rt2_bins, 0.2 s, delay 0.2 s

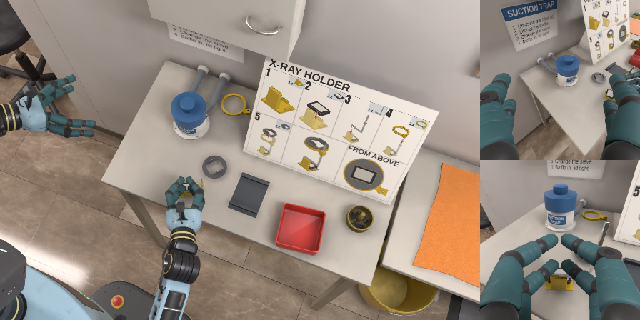R 461 -64 87, 85 46 -26, 48 -88 1, 2, tips 18 -10 131, 19 9 131, -19 9 131, -19 -10 131. L 472 207 255, 74 -52 -42, -58 -82 0, 112, tips 19 66 131, 19 -66 131, -19 -66 131, -19 66 131. Base. Camera 154 -375 1252, 34 18 -92, 46 -89 0

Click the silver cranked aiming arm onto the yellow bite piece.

0 129 129 122 128 128 128 249 128 128 128 128 128 128 128 128 128 128 128 128 128 128 128 128 128 128 0 128 128 128 128 128 128 128 128 128 128 128 128 128 128 128
